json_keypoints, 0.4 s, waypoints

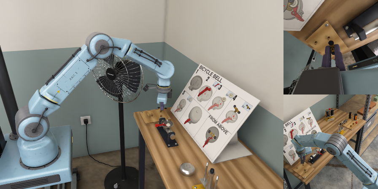R 646 84 78, 0 0 -100, -44 -90 1, 9. Camera 281 -826 642, 24 86 -45, 96 -27 1
{"arm": {"points": [646.2, 84.2, 198.1, 651.9, 96.6, 78.0, 639.4, 70.6, 78.2]}}

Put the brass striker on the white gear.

{"arm": {"points": [635.6, 13.9, 228.1, 646.4, 20.4, 108.0, 623.1, 7.1, 108.2]}}
